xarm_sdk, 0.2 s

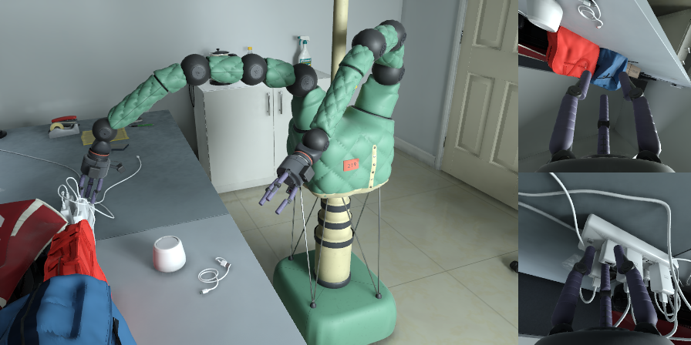R 11 -955 74, -2 -40 -92, 56 76 -34, 34. L 455 -464 171, 46 -77 -45, 43 63 -65, 48. Camera 1387 -810 715, -86 29 -42, 34 94 -3
right.set_servo_cartesian([11.3, -955.1, 73.5, -159.7, 11.9, 148.2])
right.set_gripper_position(280)
left.set_servo_cartesian([455.1, -463.9, 170.7, -124.6, 38.2, -172.3])
left.set_gripper_position(399)

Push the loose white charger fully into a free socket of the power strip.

right.set_servo_cartesian([11.6, -950.4, 71.7, -160.4, 11.5, 148.1])
right.set_gripper_position(269)
left.set_servo_cartesian([455.0, -465.3, 170.1, -124.7, 38.2, -172.3])
